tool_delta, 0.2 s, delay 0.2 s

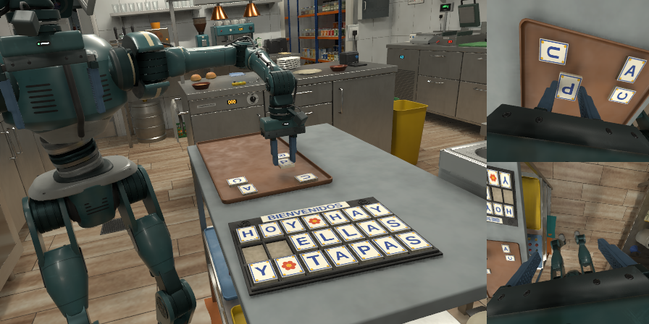R -305 102 561, 0 100 0, -83 0 -56, 110. L 80 350 907, -1 100 1, -97 0 -24, 39. Base. Camera 404, -3 36 93, 100 9 0

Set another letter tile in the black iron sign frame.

R500500500 L603558499500500503461 B500500500
